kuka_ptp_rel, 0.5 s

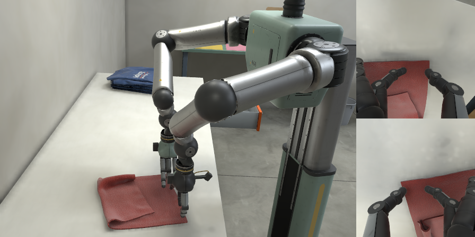R joints 80 25 -121 104 -58 -17 83, 411 -124 836, -1 -1 -100, 11 99 -1, 38, tips 0 -29 145, 23 103 129, 0 27 147, -23 101 131. L joints 84 20 -126 105 -54 -15 77, 408 101 840, 1 0 -100, 9 100 0, 38, tips 0 29 145, 23 -103 129, 0 -27 146, -23 -102 129. Torso joints 856. Base. Camera 686 1075 1625, -23 -88 -41, -97 23 5

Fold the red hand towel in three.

R: PTP_REL {A1 -2.24, A2 -0.87, A3 -0.60, A4 -2.81, A5 1.74, A6 -0.75, A7 -1.78}
R: GRIP(37.2)
L: PTP_REL {A1 -2.53, A2 -0.77, A3 -0.70, A4 -2.85, A5 1.64, A6 -0.92, A7 -1.77}
L: GRIP(38.0)
